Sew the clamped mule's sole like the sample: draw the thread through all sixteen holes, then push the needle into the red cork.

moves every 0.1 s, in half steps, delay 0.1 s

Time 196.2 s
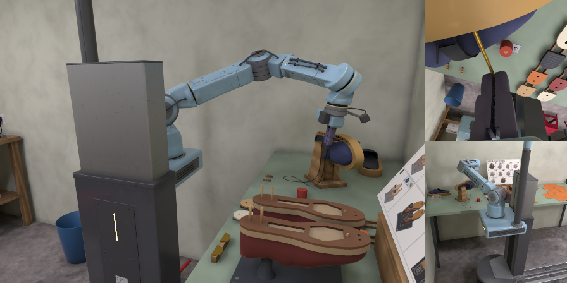C514 R592565471490599512511513401003e547501527

hold
R502500500
R512496499500500498500
R526492500500500496500
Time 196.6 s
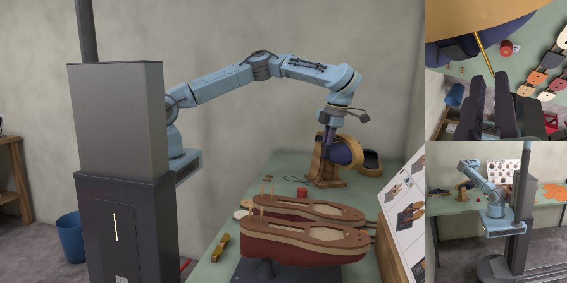C514 R593565471490599512511513401012e547501527

R542494503500500494500
R552498507501500492500
R544500507
R526500506502500496500
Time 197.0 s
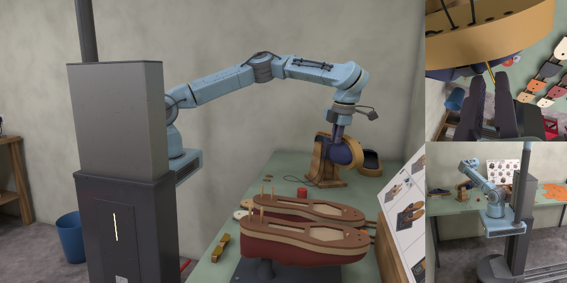C514 R602564472495599512512513402012e548504523

R512500505
hold
hold
hold
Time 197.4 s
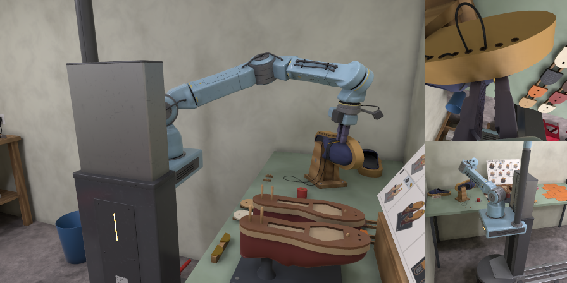C514 R604564472496599513512514402012e549505522

hold
R500500500500500500488
hold
hold
hold
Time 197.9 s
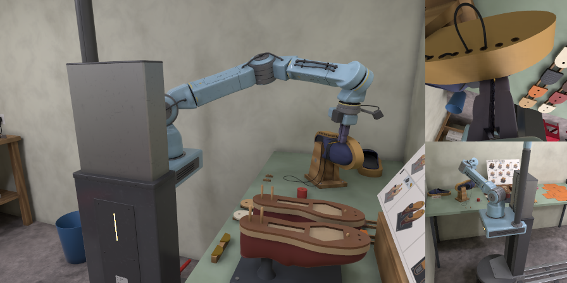C514 R604564472496599513512514402002e549505522

hold
hold
hold
R494500498498500508500
R486498497497500516500
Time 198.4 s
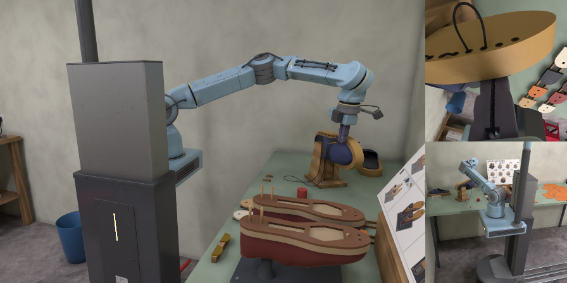C514 R604564472496599513512514402002e549504522

R476498497497500518500
R464498496497500516500
R448494493496496506500
R436486494494492496500
